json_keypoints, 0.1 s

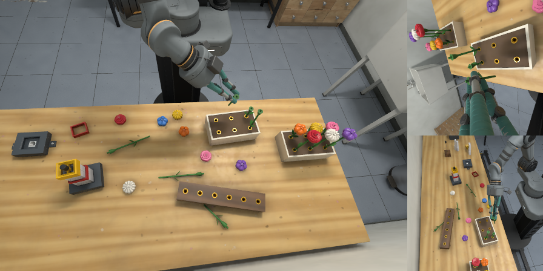R 391 153 185, 13 72 -69, 54 -63 -56, 17. Base. Camera 764 -32 730, -40 12 -91, 10 99 9
{"arm": {"points": [374.5, 66.6, 267.6, 380.8, 164.2, 195.7, 400.4, 140.9, 175.2]}, "base": [0.0, 0.0, 0.000]}

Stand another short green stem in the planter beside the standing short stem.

{"arm": {"points": [376.3, 73.1, 256.4, 386.2, 169.3, 183.4, 408.3, 150.0, 168.4]}}
